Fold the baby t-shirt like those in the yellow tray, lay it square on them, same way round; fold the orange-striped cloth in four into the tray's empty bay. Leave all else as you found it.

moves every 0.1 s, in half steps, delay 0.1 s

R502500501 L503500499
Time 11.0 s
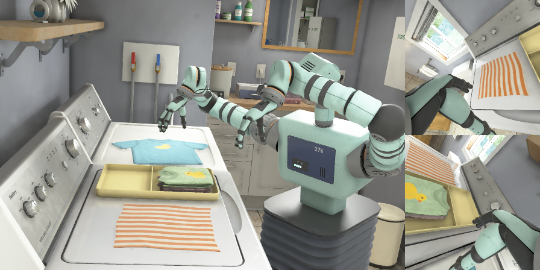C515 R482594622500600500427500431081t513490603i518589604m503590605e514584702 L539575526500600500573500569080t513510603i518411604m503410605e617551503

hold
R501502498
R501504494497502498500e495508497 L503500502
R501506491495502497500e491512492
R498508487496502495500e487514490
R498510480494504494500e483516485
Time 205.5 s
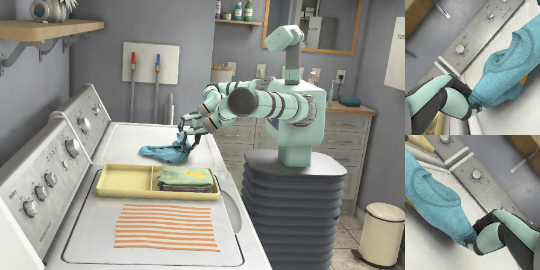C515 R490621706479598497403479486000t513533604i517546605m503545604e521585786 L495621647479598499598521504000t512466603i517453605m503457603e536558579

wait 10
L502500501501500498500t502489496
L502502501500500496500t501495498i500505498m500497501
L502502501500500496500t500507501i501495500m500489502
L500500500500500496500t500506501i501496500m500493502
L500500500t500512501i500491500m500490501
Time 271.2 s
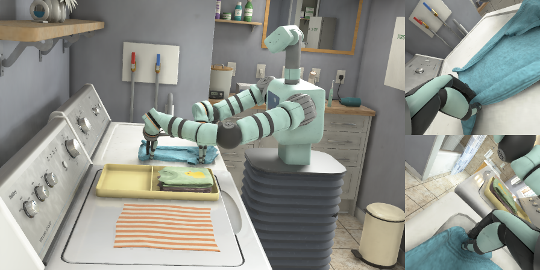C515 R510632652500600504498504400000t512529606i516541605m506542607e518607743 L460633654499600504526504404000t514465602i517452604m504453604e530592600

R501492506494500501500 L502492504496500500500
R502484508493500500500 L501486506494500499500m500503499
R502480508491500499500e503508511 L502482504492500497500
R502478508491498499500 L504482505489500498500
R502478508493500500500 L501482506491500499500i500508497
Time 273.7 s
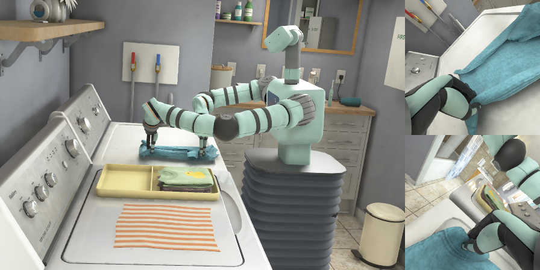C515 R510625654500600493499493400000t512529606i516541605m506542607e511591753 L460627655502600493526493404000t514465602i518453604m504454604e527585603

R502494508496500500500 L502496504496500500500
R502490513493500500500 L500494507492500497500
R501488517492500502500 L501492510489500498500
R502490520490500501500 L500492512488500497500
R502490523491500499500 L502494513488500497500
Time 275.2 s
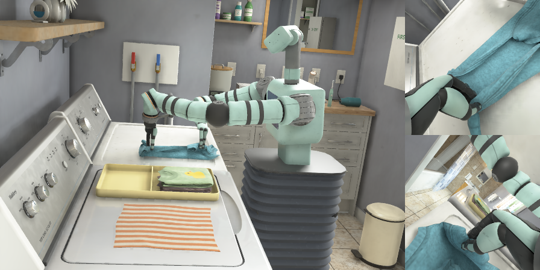C515 R509622669499595469499469405000t512529606i516541605m506542607e519601776 L459626662510593463525462411000t514465602i518453604m504454604e520577620

R503514518491500499500 L501512510489500498500
R502516515491500499500 L502512508492500497500
R503514511493500500500 L501510506494500499500
R503510507496500500500 L501508503496500500500
R502504504
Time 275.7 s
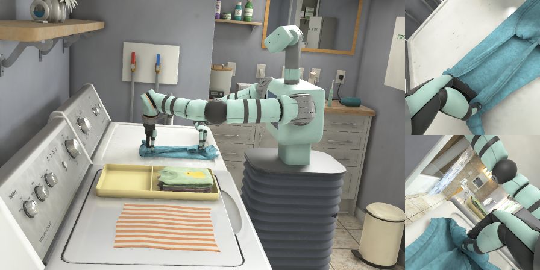C515 R509626674499592460499460408000t512529606i516541605m506542607e524606782 L459629665512589456524454414000t514465602i518453604m503454604e519577628

hold
hold
hold
hold
R503502499502500501500t502522492 L504500500508500503500
Rt502517495i501492497m497494497 L504500500514500504500t500496499i499504499m500499500
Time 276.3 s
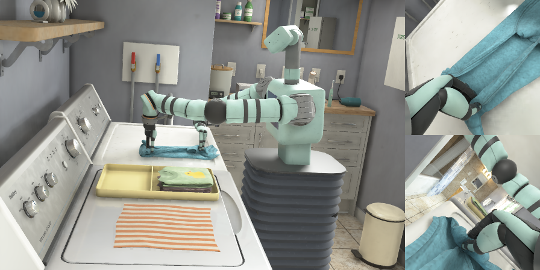C515 R509626674500592460499460408000t512529606i516541605m506542607e525606783 L459630665512589456524454414000t514465602i518453604m503454604e519578629

R503502499504500500500t501505498i502504500m498503498 L502500501518500504500t499508501i500495500m500492501
Rt500505499 L502500501518500504500t499509502i500495501m500494502
R502502501504500500500t500499499i500510500m500509499 L503500502518500504500t499515502i500489501m500490501
R501502503504500500500t500503499m499504500 L501500503518500504500t499506501i500496501m500497501
R501502503504500500500t501497499i500512498m499507500 L501500503518500504500t500508500i500493500m500493500
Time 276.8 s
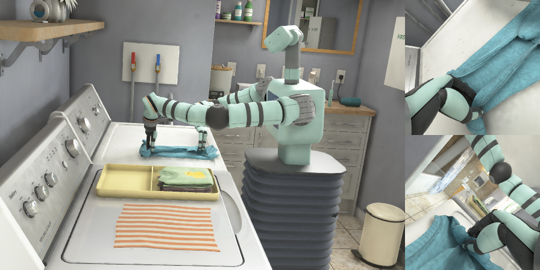C515 R509627674499593463499463407006t512529605i518547606m504548605e524605782 L459630666508595471525470408018t513476604i518445605m503445605e521581620

R502502501504500500500t500499500i500503500m500501500 L501502503520500505500t500506500i500494500m500493500
R502502501507500500500t500493500i500504500m500505500 L498500503517498506500m500494500
R502502504510500499500t500489500i500507500m500510500 L498500503516496505500t500503500
R500502507512500500500t500489500i500509500m500511500 L497500505517494506500e506510483
R499502509514500500500 L496502507517492506500
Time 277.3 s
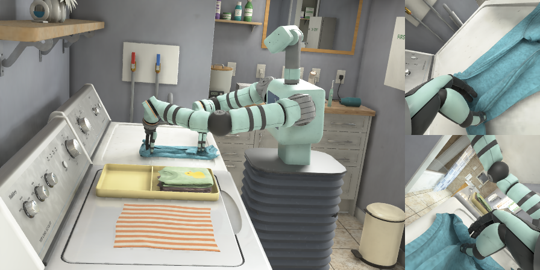C515 R509628676500595470499470405024t513522605i518557605m503558605e522603782 L458630668504599488528488405031t513482604i518439605m503438605e523585615

R501502510514500500500t500496500 L495502508516490505500
R501504510514500500500 L492502509516490505500
R500502512513500501500 L491500511513490506500
R500500514513500501500 L490500508511488505500
R499500516514500500500 L486500508510486504500
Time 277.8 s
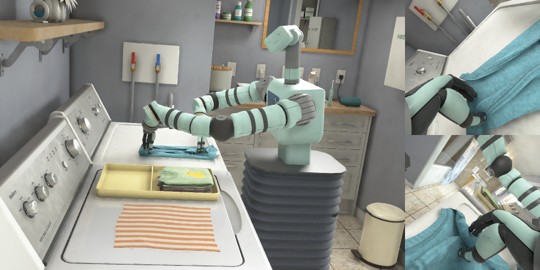C515 R508628679499598483499483402034t512516605i518562605m504563605e519597781 L455631671499600502538502407032t513483604i518438605m503438605e524588611

R498502518514500500500 L482500506505484503500
R498502522512500500500 L479500503505482503500
R499500525512500500500 L475500503505480503500
R499500525514500500500 L471500501505482503500
R499500525513500498500 L472500499503484502500
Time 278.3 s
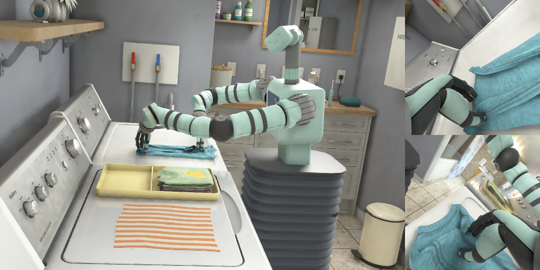C515 R508628685500600495499495400034t512516605i518562605m504563605e518591782 L448631672496600508552509415032t513483604i518438605m503438605e524589613

R500500514507500500500 L484500499501490503500
L496500500501496503500
hold
hold
hold
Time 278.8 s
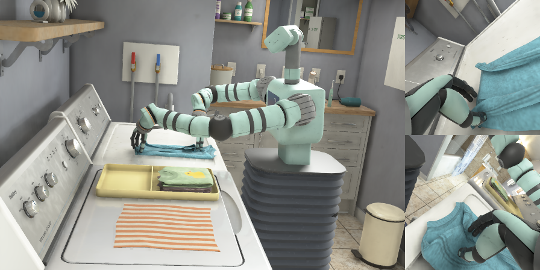C515 R507629688500600500499500400034t512516605i518562605m504563605e518588783 L445631672494599509557511419032t513483604i518438605m503438605e523589615

hold
R502500501
R502496501t500497500i500503500m500503500 L503496499t500504500i500496500m500497500
R502482501500504500500t500495500i500505500m500505500 L501482498498498499500t500506500i500494500m500494500
R503468502500508500500i500505500 L502470497498496499500
R504458505500512500500 L507460493498494499500
R504458509500516500500 L512456491498492499500
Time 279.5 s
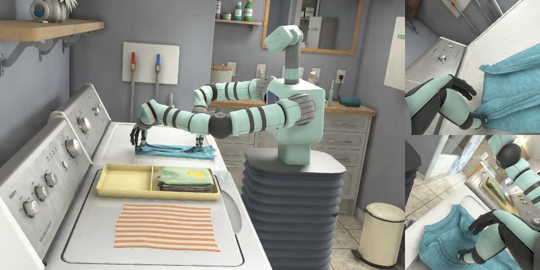C515 R507623689500600500494500400043t512512605i518567605m503567605e517586784 L445626671494600508559509420042t513488604i518433605m503433605e523587614

R500468514500522500500 L522462488497488498500
R498478518500528500500 L536470484497486498500
R498482522500530500500 L547474482499486497500e519474443
R499486525500530500500 L556476478499486497500
R496488526500530500500 L565480479499486497500
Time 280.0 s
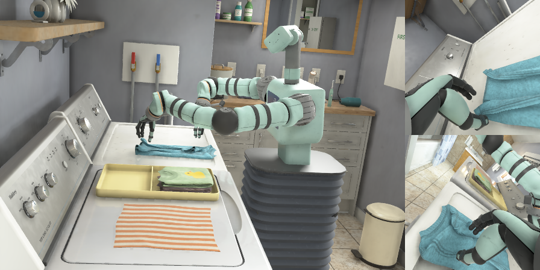C515 R507616694500600500470500404044t512511605i518568605m503568605e519578788 L453617667495600505569507428043t513488604i518433605m503432605e526580603

R497490524500528500500 L568484481498486496500
R496494521502528501500 L567486483498486496500
R497496517502530501500 L568490486498486496500
R499496509500530500500 L566496489498486496500
R501498506500530500500 L560498495499486497500
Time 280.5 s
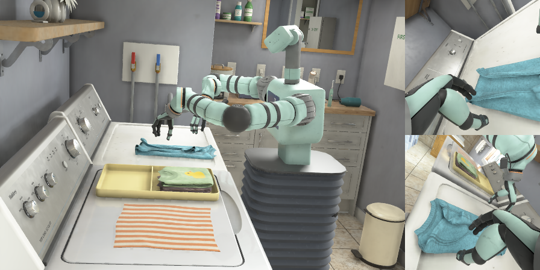C515 R505614699500600500445500417044t512511605i518568605m503568605e521574793 L472613662496600502579504438043t513488604i518433605m503432605e534574588

R501500503500528500500 L558500501499486497500
R500502500500528500500 L559502504499484497500
R503504499500530500500 L560502506499484497500
R504502498500530500500 L562504510499484497500
R503504495502530501500 L563506513498484496500
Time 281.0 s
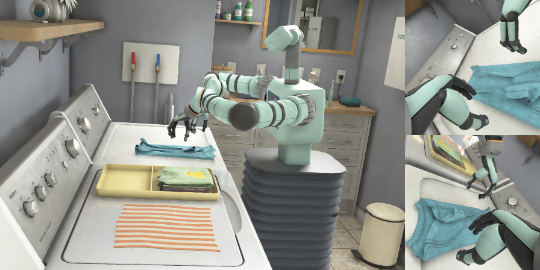C515 R505614700500600500423500436044t512511605i518568605m503568605e519571790 L488613663497600501587503451043t513488604i518433605m503432605e538570583

R503506495502528501500 L562508517498486496500
R501508494500526500500 L560510521499486497500
R503508492500524500500 L554512519499488497500
R503506495500518500500 L540510515499490497500
R503504495500512500500 L527508510
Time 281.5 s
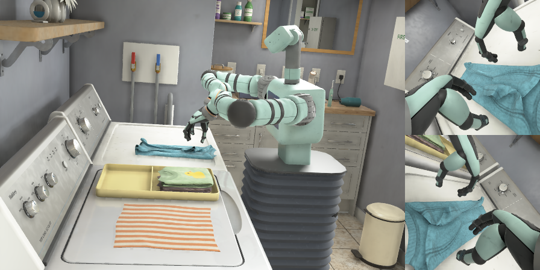C515 R505616698500600500410500457044t512511605i518568605m503568605e515569782 L503616667499600500593501463043t513488604i518433605m503432605e537568584

L513504506500498500500
hold
hold
hold
R502500501 L503500499 B494500500
B481501500
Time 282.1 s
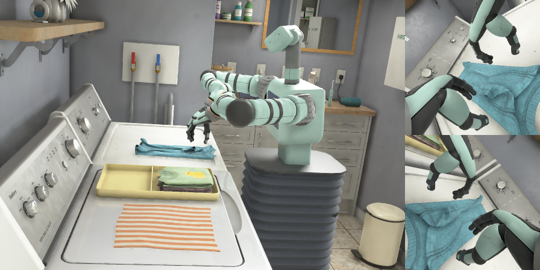C515 R505616697500600500408500460044t512511605i518568605m503568605e514568780 L506616668500600500593500464043t513488604i518433605m503432605e536568586

B470501500
B468501500
B477501500
hold
L484508499
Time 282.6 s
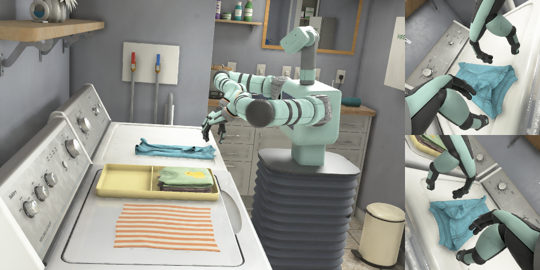C515 R521615698499600500408499460044t512511605i518568605m503568605e527568781 L521615669499600500593501464043t513488604i518433605m503432605e549568586

hold
hold
hold
hold
hold
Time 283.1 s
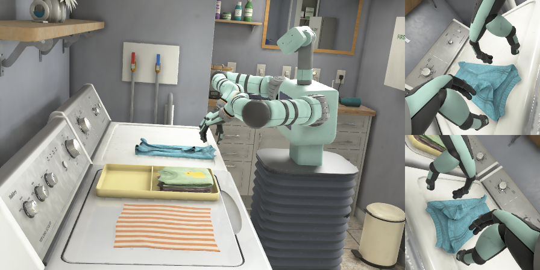C515 R519616698500600500408500460044t512511605i518568605m503568605e527568781 L519616669500600500593500464043t513488604i518433605m503432605e549568586

hold
hold
hold
R503504502497504501500 L504504500503496499500t500501500i500499500
R501510503494506499500 L503510499506492499500
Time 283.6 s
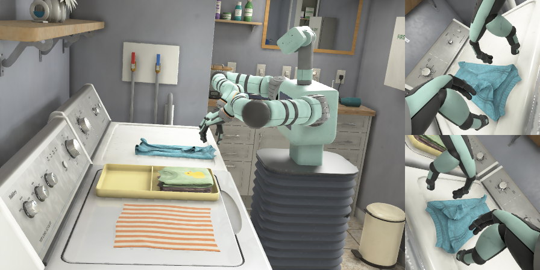C515 R518616698500600500408500461044t512511605i518568605m503568605e527568781 L519616669500600500594500465043t513488604i518433605m503432605e549568586

R498516503492510497500 L501516498508490498500
R498522503490514496500 L501522498511486497500
R498526503486516496500 L504526498514484497500
R498528503486518496500 L504528498514482497500
R500530504488516497500 L502530497511484497500
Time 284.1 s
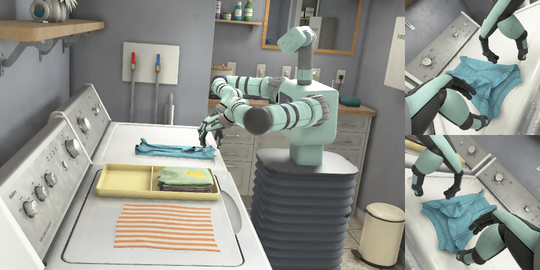C515 R517622699503599490404500472044t512511605i518568605m503568605e528574784 L519622669502599511597500477044t513489604i518432605m503432605e550573585

R501532503489514498500 L502530497508486498500
R501532503493510500500 L503530499507490500500
R501530503496506500500 L504528500506494499500
R502522501497504498500 L504522500503496499500
R502514501497504501500 L502516501502496501500
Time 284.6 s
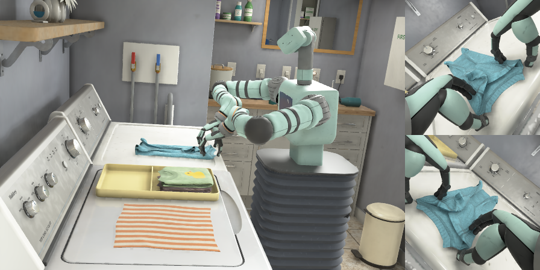C515 R517630699503598482402500482044t512511605i518568605m503568605e530582785 L519630669503598518599500487044t513489604i518432605m503432605e552581584

R502508501 L502510501
hold
Rt501499500 L503502499
hold
Rt501502500i500498500m500498500 Lt500498500i500502500m500502500
R503502499500500500500t501505500i500497500 Lt500496500
Rt501510499i500494499m500497499 Lt501491499i500506499m500503499
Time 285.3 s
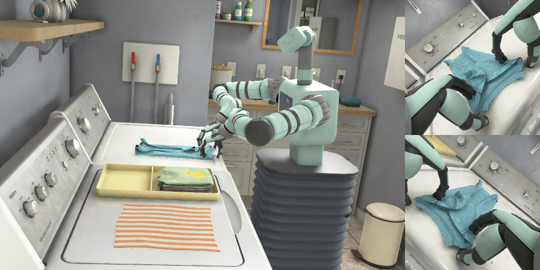C515 R517631699503598481401500484044t512511604i518567605m503568605e531583786 L519631669502598519599500489044t513489604i518432605m503433605e552583584

R503502499t501515498i500492499m500496499 L504502500t501486498i500509499m500505499
R504502500t501517497i499490499m500494499 Lt501487498i500508499m500505499
Rt501513497i499492499m500494499 Lt500488498i500508499m500506499
R504500500i500494499m500494499 L504500500i500506499m500505499
Rt499499501i500499500m500497500 Lt500494499i500505499m500505500
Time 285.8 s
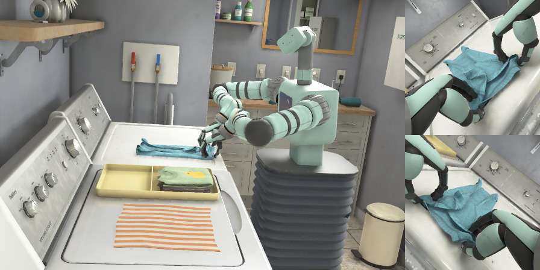C515 R517631699503598481401500484017t514529602i517556604m504561604e531583786 L520631669502598519599500488020t514474602i518443604m503439604e552583584

R504500500m500498501 L504500500t500495499i500504499m500505500
R504500500 L504500500t500495499i500504500m500504500
R504500500t500500501i500499500m500498500 L504500500t500495499i500504500m500504500
R504500500t500501500i500498500m500497500 L504500500t500495499i500504499m500504499
R504500500t500502500 L504500500t500495499i500504499m500504499
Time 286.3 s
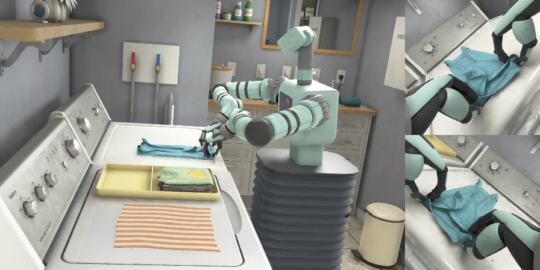C515 R518631699503598481401500484015t513528603i517554604m504557605e531584785 L520631669502598518599500488005t514466601i518450603m503446604e552583584

R504500500i500498500m500498500 L504500500t500496499i500504499m500504499
R504500500t500502500m500498500 L504500500t500496499
R504500500t500502500i500498500 L504500500t501495499i499505499m500503500
R504500500m500498500
R504500500t500502500i500498500 L504500500t501494498i499506499m500502500
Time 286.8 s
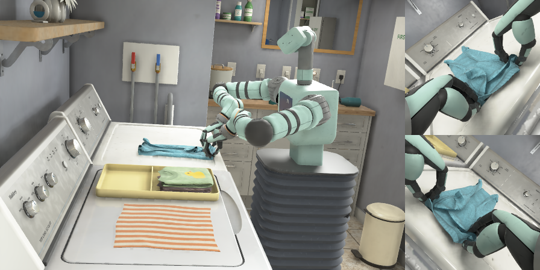C515 R519631699503598481401500484010t513530603i517552604m504554605e531584785 L521631669502598518599500488000t514464601i518451603m503451603e552583584

Rt500503500i500498500m500498500 Lt501493498i500507498m500503500
R503500502t500503499i500497499
Rt500503499m500498499 Lt501492497i500508497m500503499
Rm500498499 Lt501491496m500503499
Ri500498500
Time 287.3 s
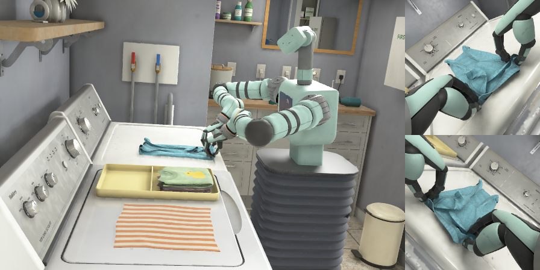C515 R519631700503598481401500484005t513533603i517550604m504551604e531583786 L521631669502598518599500488000t514464602i518452604m503453604e552583584

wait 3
Rm500499500
hold
Rt500502499
hold
hold
R501496498 L502496501
R500490500 L500490500
R500482500 L498482499
R498476499 L497476501
R496474500 L496474500
